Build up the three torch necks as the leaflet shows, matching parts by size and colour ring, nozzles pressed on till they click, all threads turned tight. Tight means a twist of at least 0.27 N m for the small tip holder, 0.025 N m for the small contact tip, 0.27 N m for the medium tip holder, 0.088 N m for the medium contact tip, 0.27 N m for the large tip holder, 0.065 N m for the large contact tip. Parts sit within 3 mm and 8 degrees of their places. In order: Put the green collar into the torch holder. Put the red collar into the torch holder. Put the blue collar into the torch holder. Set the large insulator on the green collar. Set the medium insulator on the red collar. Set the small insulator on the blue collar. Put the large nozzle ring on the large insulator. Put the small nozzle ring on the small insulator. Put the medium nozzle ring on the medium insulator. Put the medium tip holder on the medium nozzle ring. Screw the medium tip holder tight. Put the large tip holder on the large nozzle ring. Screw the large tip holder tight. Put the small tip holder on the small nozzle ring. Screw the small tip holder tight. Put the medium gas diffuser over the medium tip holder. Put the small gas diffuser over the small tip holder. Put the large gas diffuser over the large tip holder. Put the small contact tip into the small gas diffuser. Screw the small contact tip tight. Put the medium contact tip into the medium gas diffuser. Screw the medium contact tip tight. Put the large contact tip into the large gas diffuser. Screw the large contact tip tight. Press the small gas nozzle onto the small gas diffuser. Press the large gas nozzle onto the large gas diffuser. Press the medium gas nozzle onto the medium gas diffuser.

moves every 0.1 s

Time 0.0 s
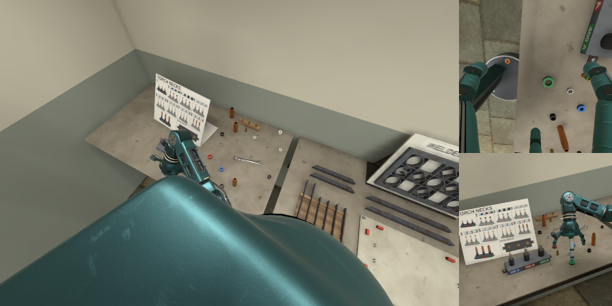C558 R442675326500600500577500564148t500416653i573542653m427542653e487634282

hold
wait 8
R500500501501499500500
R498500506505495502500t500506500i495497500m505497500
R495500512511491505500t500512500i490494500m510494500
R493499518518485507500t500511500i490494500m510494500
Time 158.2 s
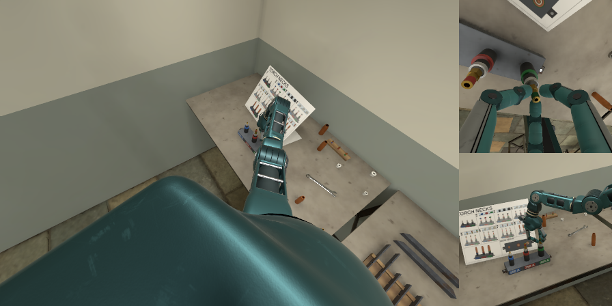C558 R549671375511597478542476413014t500485652i513508652m486508652e531608310

R499500499500441500500t500498500i501501500
R499499499500441500500
R500499498500441501500m499500500
R500500498500441501500
R500500498500441500500m499500501
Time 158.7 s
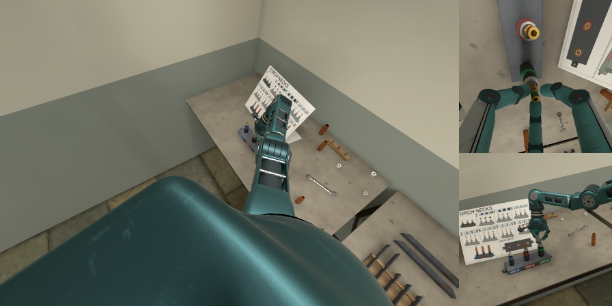C558 R549671375524597500597476499017t500483652i515509652m486508652e532603313

R500499499500441500500
R501500499500441500500
R501500499500441500500
R501499499499441500500
R501499499499441499500
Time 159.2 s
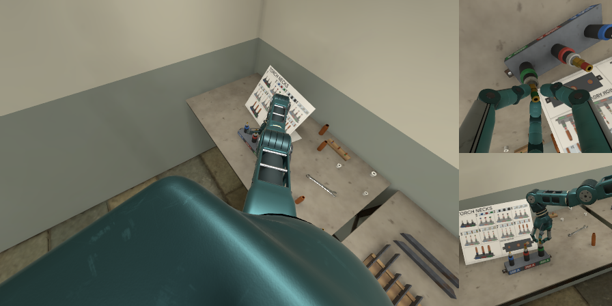C558 R549671375511597522544475586018t500483652i515509652m485509653e532596316

R501499499500441499500
R500500500500442500500
R501500501500442500500
R501500501500441500500
R501501501500441499500
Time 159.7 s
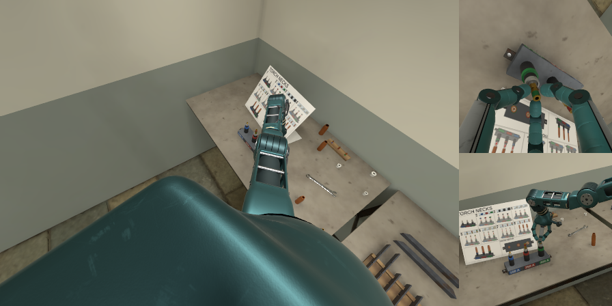C558 R549671375483597518435475572018t500483652i515509652m485509653e530601314

R500501501500441499500
R500500501500441500500
R500500502500441500500
R500500502501441500500
R499500501501441500500m501500500
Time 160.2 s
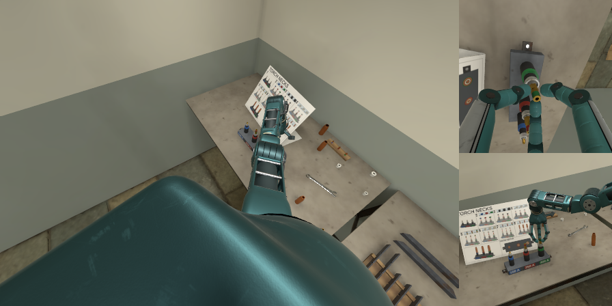C558 R549671376476597493407475473018t500483652i515509652m485509653e529607311

R500500501501445499500t500504500i496498500m505497500
R500500501501450499500
R500500500501463500500t500504500i496498500m505497499
R500500500500480500500t500504500i496498500m505497499
R500500500500497500500t500504501i500500499m501499500
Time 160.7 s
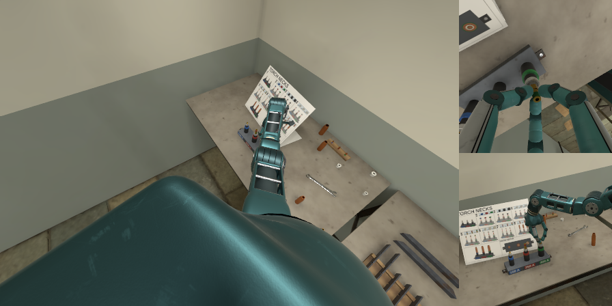C558 R549671376488597480450476417010t500487652i512507653m489506653e529610309

R501500500500510500500t500500499i498499499m502499499
R501501498500527501500t500503498i493496496m506496496
R501500498500545501500t500506496i489494494m511494493
R501500498499556500500t500508496i488493494m512493493
R501500498499559500500i490494494
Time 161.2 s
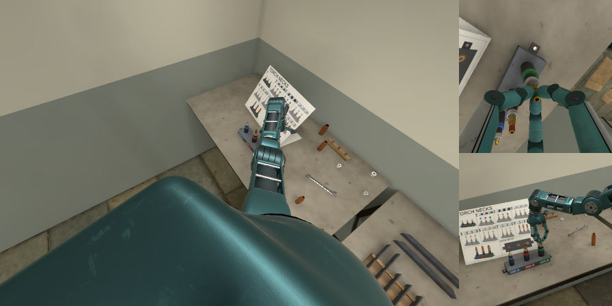C558 R549671375477597490413475458007t500488652i510506652m490506652e529608310

R500499498500560500500
R500499498500559500500
R499499498499559500500
R499499498499559500500
R498500499499559500500
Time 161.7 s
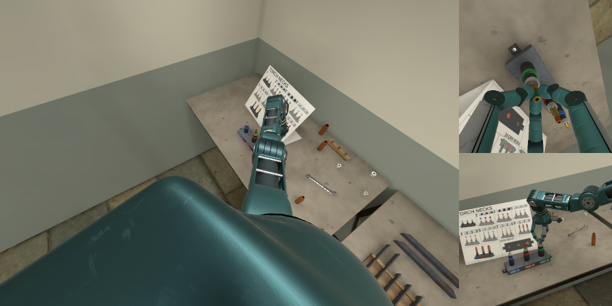C558 R549671375481597516424475560006t500489652i510506652m490506652e529603313

R498499499499559500500
R498499499500559500500
R498500500500559501500
R498499501500559501500
R498499501500559500500
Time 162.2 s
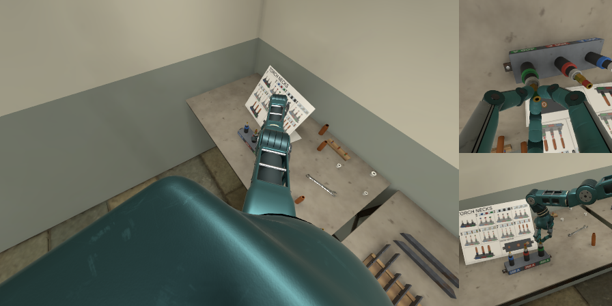C558 R549671375505597524520476595006t500488652i510506652m491505652e531597316

R498499502500559500500
R499499502501559501500
R499500503501559501500
R500500503501559500500
R500500503500560500500
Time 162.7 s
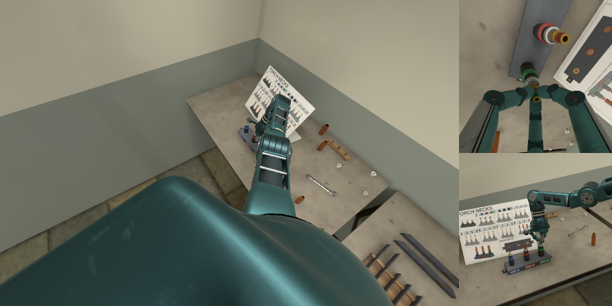C558 R548671375524597506594476525006t500488652i510506652m490506652e532601314

R501500503500560500500
R501500503501559500500
R502499502501559500500
R502499502501559500500
R503500502500559500500
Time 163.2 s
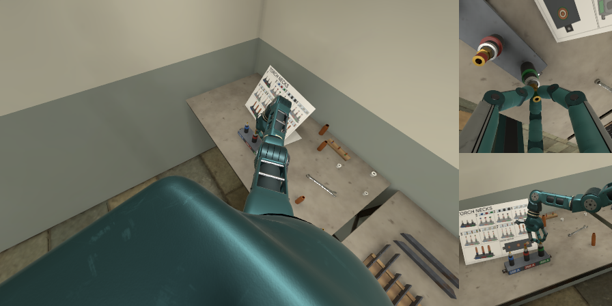C558 R549671375515597481563476427007t500488652i510506652m490506652e531607310

R503500501500556499500
R502500500500551499500
R502500500501536499500
R501500500501516500500
hold
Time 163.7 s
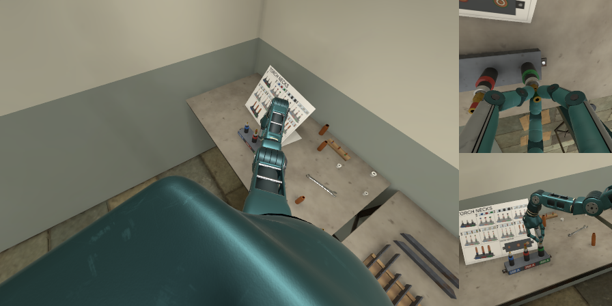C558 R549671376498597476496476403006t500489652i510506652m490506652e530610309

hold
Rt500505498i493496497m508495496
R501499500499497500500t500501499i498499499m502499499
R500499500499492500500t500499500i501500500m499500500
R500500499500485500500t500498500i501501500
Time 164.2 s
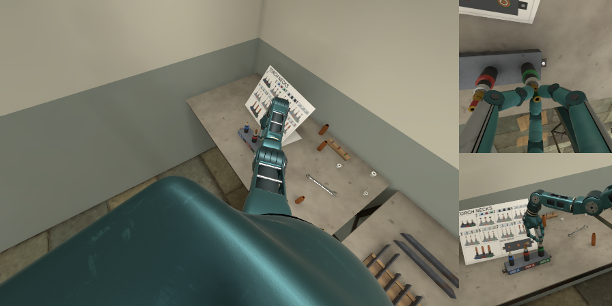C558 R549671376501597476503476403010t500488652i512507652m488507653e530609309

R499500499499470500500t500498500i502501499m499500499
R498501498499455500500t500497500m499501499
R498500499499448500500i502501500m498501499
R498500499499447500500
R499499499500446500500
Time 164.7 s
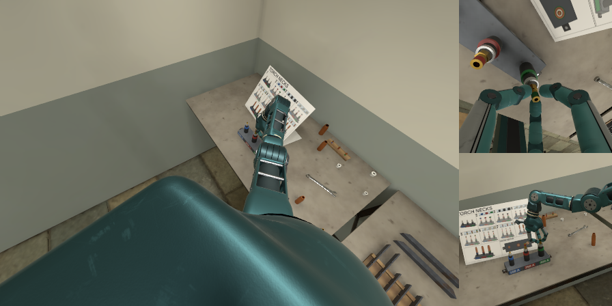C558 R549671376518597482569474432014t500485652i513508652m487508652e531607311

R499500498500446500500t500499500m499501500
R500500498500447500500i501501500
R500500498500447500500t500499501
R500500498500447500500t500499501
R500500498499447500500t500501501i499499501m502499501
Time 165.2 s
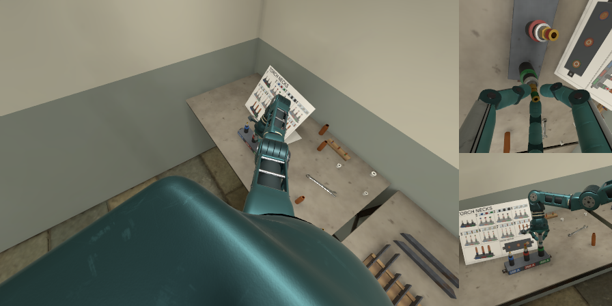C558 R549671375525597507594474521017t500483652i515508652m485508652e531604312

R500500498499450500500t500505500i497498501m504498501
R500499499500455500500t500506500i496498500m504498500
R500499499500470500500t500506500i495497500m505497500
R500500500500487500500t500500499i495497499m505497499
R500500501500503500500t500502499i499499500m502499499
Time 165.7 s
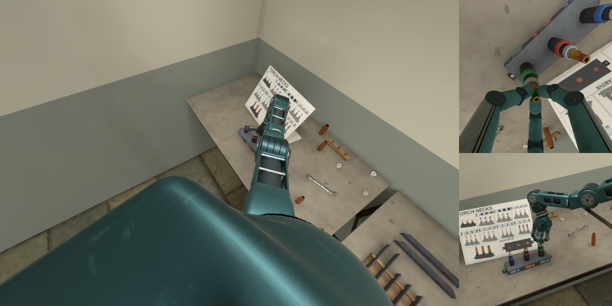C558 R549671375516597520562474574009t500487653i511506653m489506654e531602314

R500500501500516500500t500506497i495497497m506497496
R500500501500532500500t500510496i492495495m509494494
R500500502500546500500t500512495i489494493m512493493
R500500502500553500500t500511495
R500500503500554500500
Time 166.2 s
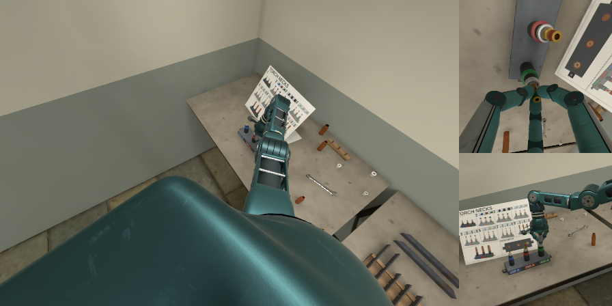C558 R549671375526597503596474514007t500489653i510506652m490506653e532603313

R501500503500554500500
R502499502501554500500
R502499502501554500500
R502500502501554500500
R502500501500554500500
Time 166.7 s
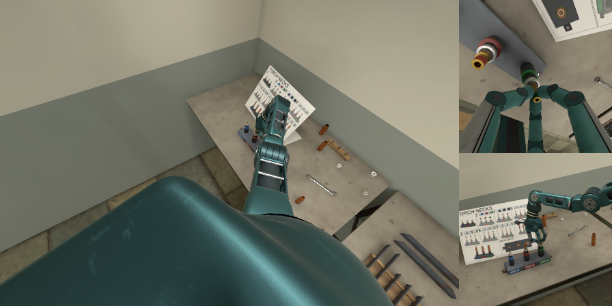C558 R549671375518597482569474433006t500489653i510506652m490506653e531606311

R502499500500553500500
R502500500500551499500
R502500500500546499500
R501499499500528500500
Rt500506497i493496496m509495495
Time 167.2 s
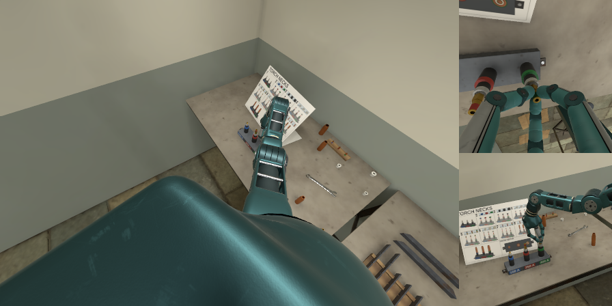C558 R549671376498597474496474403006t500489653i510506652m489506653e530608310

R499500500500501499500
R499500500500500499500t500507496i492495495m511493493
Rt500508496i490494494m513492492
hold
hold
R499499499
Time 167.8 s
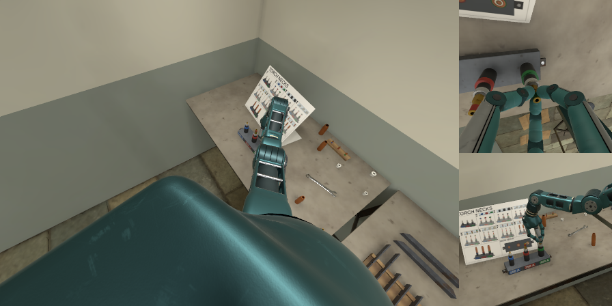C558 R549671376499597474496474403006t500489652i510506652m489506653e530608310

R498499499
hold
hold
Rt500504498i495497497m506496496
R498499499500498500500t500501500i499500500m500500501
R498499499500493500500t500499500i501500500m499501500
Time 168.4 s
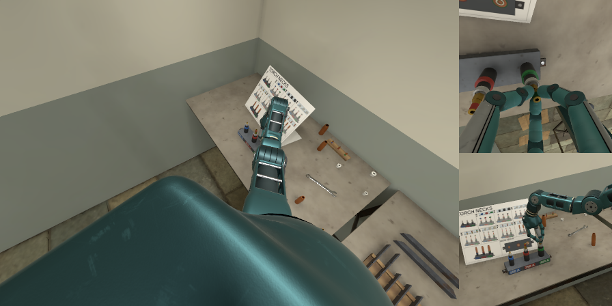C558 R549671376500597475498475403009t500488653i511506653m488507653e529609310

R498499499500486500500t500499500i501501500m499501500
R498500499499469500500t500498499i501501499m498501499
R498500499499452500500t500498499i502501499m497502500
R498500499500445501500t500493500i506503500m495503500
R499500499500444501500t500494500i506503500
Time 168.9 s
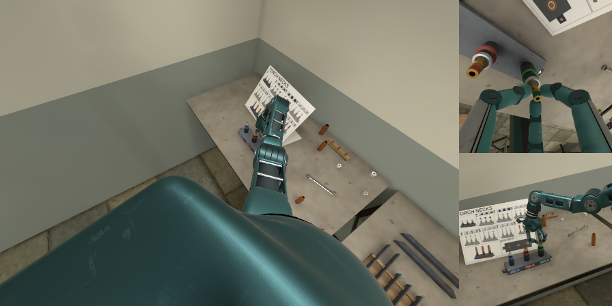C558 R548671375517597481565474428019t500482653i515509652m485509653e530607311

R499500498500443500500i504502500
R500499498500443500500i501501500
R500499498500443500500
R500499499500444501500
R500500498500444501500
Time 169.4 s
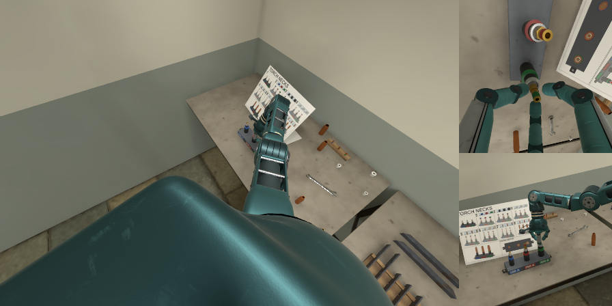C558 R548671375525597506594474522023t500480652i518510652m483510653e531604312

R501500498500443500500
R501500499500443500500
R501499499500444500500
R501499499500444500500
R501500499500443499500
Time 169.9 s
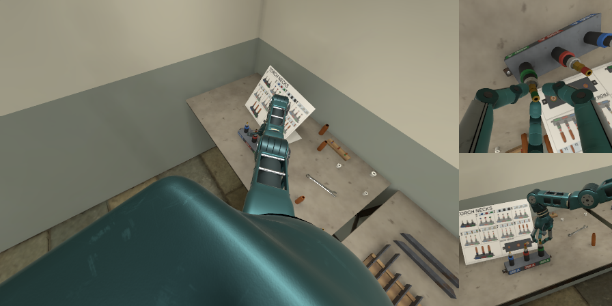C558 R549671375509596525537473589023t500480652i518510652m483510653e531602314

R501500500500443499500
R501500500500443499500
R501500501500443500500
R500500501500443500500
R501500501500444499500
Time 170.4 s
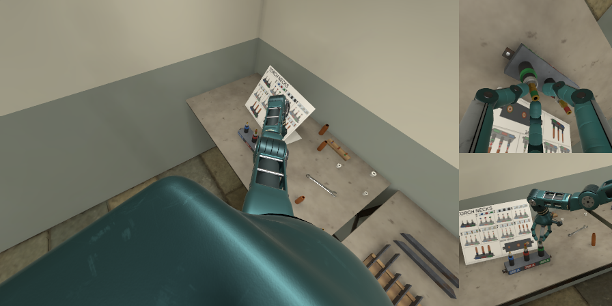C558 R549671375480596519432473568023t500480652i518510652m483510653e530603313

R500500501500445499500
R500500502500448499500
R500500501500452499500
R500501501500459496500
R499503501501466493500
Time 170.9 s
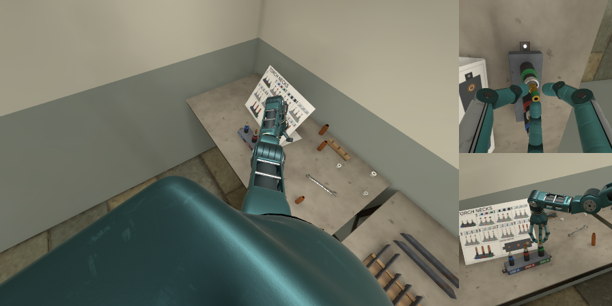C558 R549671375477597498403477490023t500480652i518510652m483510653e528607312

R498503500502469492500
R498504499503468493500
R498504500505462492500
R498505499507457491500
R499504498507461492500
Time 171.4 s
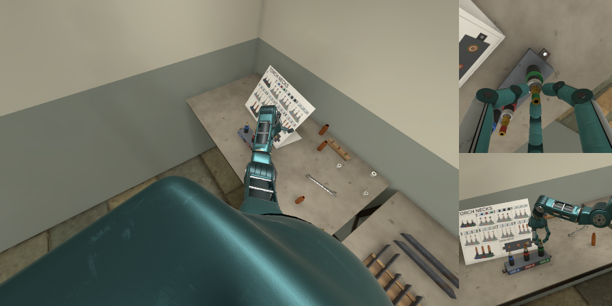C558 R548673375494600496426493434023t500480652i518510652m483510653e524620302

R500503499506470495500
R501502500503483498500
R501501500501494499500
R500500500
hold
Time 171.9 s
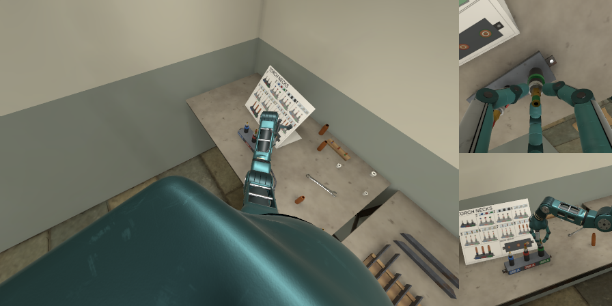C558 R548674375500600500448500415023t500480652i518510652m483510653e523626296

hold
R500501499
R501501499500501501500t500503500i498499500m503498499
Rt500505500i496498500m505497499
Rm505497500
Rt500505500i496498500m504498500
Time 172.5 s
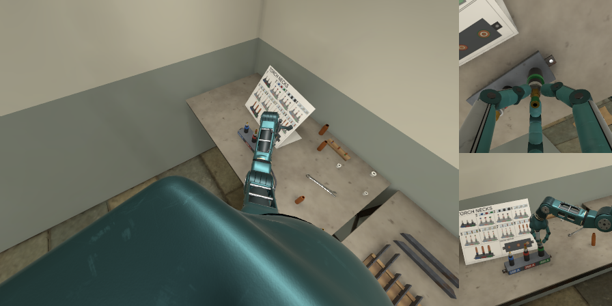C558 R549675375499600500447500415016t500484652i515509652m487508652e523626296

Rt500505500i496498500m504498500
Rt500505500i496498500m505497500
Rt500499500i496498500m501500500
Rt500508496i491495495m510494494
Rt500525484i472484478m529483476
